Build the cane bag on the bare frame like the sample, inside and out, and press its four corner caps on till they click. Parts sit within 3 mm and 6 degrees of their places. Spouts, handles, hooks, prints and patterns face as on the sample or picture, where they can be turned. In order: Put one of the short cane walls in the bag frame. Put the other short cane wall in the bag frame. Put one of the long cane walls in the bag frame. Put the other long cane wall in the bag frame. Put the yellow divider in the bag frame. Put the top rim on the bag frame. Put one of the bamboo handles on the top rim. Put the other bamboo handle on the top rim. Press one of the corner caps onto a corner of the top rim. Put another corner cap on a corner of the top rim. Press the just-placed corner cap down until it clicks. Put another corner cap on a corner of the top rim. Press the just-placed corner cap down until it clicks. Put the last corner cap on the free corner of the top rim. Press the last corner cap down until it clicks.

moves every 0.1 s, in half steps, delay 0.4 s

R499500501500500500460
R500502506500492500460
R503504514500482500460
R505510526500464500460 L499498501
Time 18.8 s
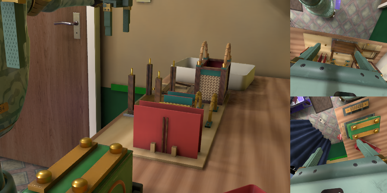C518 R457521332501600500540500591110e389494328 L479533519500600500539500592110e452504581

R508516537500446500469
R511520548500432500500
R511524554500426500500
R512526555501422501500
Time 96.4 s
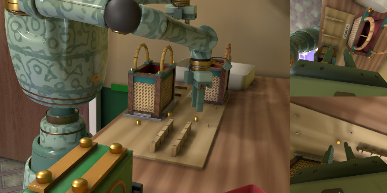C518 R546588497501600500517500402034e487514458 L536544565505599510594499467034e535502631

L516510551496500501500
L509506530497500500500
L504502513
L501500504
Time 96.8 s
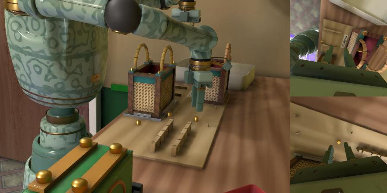C518 R546588498501600500517500402034e487514458 L543549585501600503594500467034e522508651

hold
hold
R499510499
R499524499
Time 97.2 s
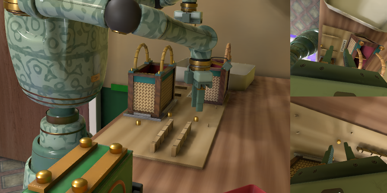C518 R546588497501600500517500402034e487514458 L545550592500600500594500467034e516508657

R499534499
R500538500
R499532501
R497524500
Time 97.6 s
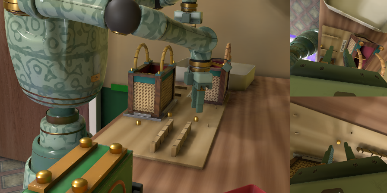C518 R546589497501600500517500401034e487514458 L546550592500600500594500467034e516508658

R499512499
hold
hold
R500498500500500500466
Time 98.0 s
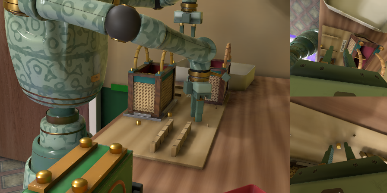C518 R546597497501600500517500402034e487519460 L546550592500600500594500467034e516508657

hold
hold
hold
hold
hold
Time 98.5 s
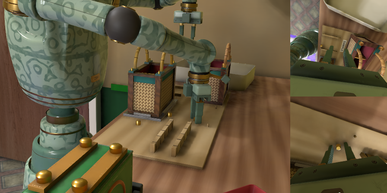C518 R546598497501600500517500402034e487520460 L546550592500600500594500467034e516508657

R499486501
R500472503500502500500
R504460513500514500500
R508450528500528500500
R512442550499544501500
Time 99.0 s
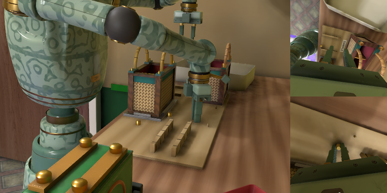C518 R546598497501600500517500402014e487520460 L546550592500600500594500467034e516508657

R513436565499558501500
R509430572500570500500
R502428574500574500500
R492426572500578500500
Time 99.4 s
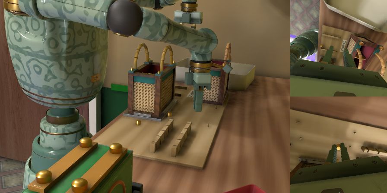C518 R547588502501600500502500400014e488515461 L546550592500600500594500467034e516508657

R483426569500578500500
R474426567500578500500
R467428563500576500500e504474524
R457428559500576500500
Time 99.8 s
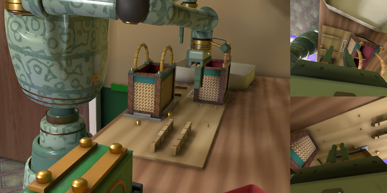C518 R548573517501600499451500413014e492509471 L546550592500600500594500467034e516508657

R453432554500574500500
R451446545500566500500
R454468536501554501500
R464500526501540501500
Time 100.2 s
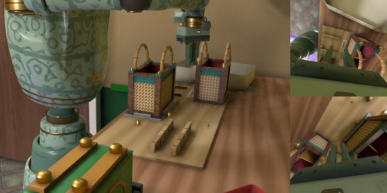C518 R542557532501600499411500455014e493502478 L546550592500600500594500467034e516508657

R474526517500526500500
R484536510500514500500
R494532503
R497518500
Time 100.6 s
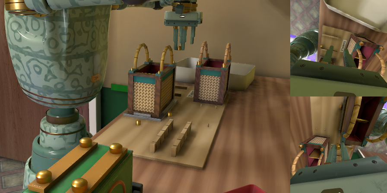C518 R532547541501600499400501499014e493497480 L545550592500600500594500467034e516508657

R499506499
hold
hold
hold
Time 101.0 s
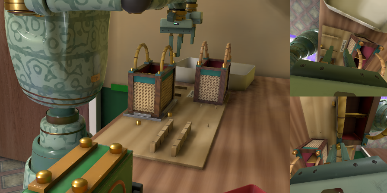C518 R529555543501600499400501508014e494502480 L546550592500600500594500467034e516508657

R499502499500502500500
R496506499
R496508499
R497508500
R500508503
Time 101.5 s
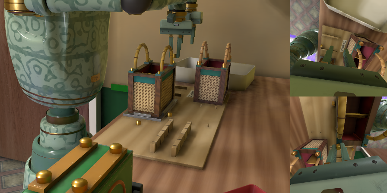C518 R529555543501600499400501508014e494503480 L546550592500600500594500467034e516508657

R500510503
R500512500
R499514499
R499516499
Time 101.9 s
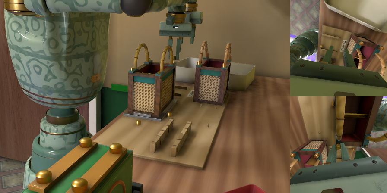C518 R529557543501600499400501509014e494504479 L546550592500600500594500467034e516508657

R499518499
R499524499
R499530499
R499530499
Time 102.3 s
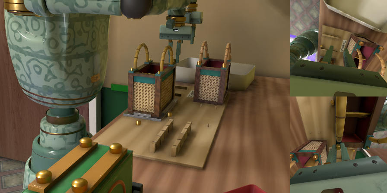C518 R529559543501600500400501509014e494506480 L546550592500600500594500467034e516508657

hold
hold
R499522499
R499514499
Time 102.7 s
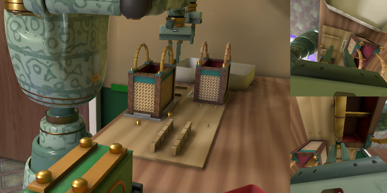C518 R529560543501600500400501509015e494506480 L545550592500600500594500467034e516508657

R499508499
R499502499
hold
R499500499
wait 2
